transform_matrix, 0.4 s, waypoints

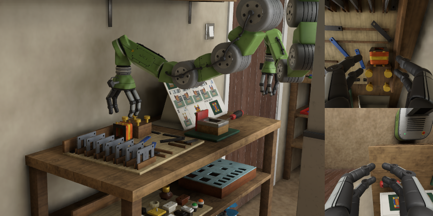R 326 -502 137, 0 0 -100, 1 100 0, 14, tips 18 -15 146, 18 15 146, -18 15 147, -18 -15 147. L 626 197 120, 0 0 -100, 100 5 0, 76, tips 18 46 147, 18 -46 146, -18 -46 146, -18 46 146. Base. Camera -511 1512 536, 57 -79 -22, -81 -59 2
right matrix: -1.000 0.007 0.002 0.326 0.007 1.000 0.002 -0.502 -0.002 0.002 -1.000 0.137; gripper: 0.014; thumb: 0.018 -0.015 0.146; index: 0.018 0.015 0.146; middle: -0.018 0.015 0.147; ring: -0.018 -0.015 0.147
left matrix: -0.051 0.999 -0.001 0.626 0.999 0.051 0.005 0.197 0.005 -0.001 -1.000 0.120; gripper: 0.076; thumb: 0.018 0.046 0.147; index: 0.018 -0.046 0.146; middle: -0.018 -0.046 0.146; ring: -0.018 0.046 0.146
base: 0.000 0.000 0.000

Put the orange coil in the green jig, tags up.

right matrix: -1.000 0.007 0.003 0.326 0.007 1.000 0.002 -0.502 -0.003 0.002 -1.000 0.137; index: 0.018 0.015 0.147
left matrix: -0.075 0.997 -0.004 0.628 0.997 0.075 -0.002 0.198 -0.001 -0.004 -1.000 0.069; gripper: 0.077; thumb: 0.018 0.046 0.146
